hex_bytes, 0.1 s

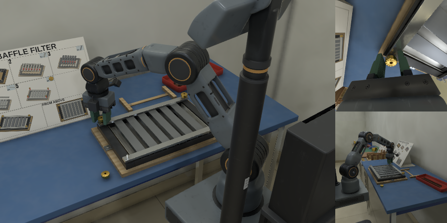R -225 717 1023, 1 100 -1, 94 -1 -34, 33. Base. Camera 766, 1 56 83, 100 -1 0

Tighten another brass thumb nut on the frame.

8057FF7F781C7FA564A5B800800800
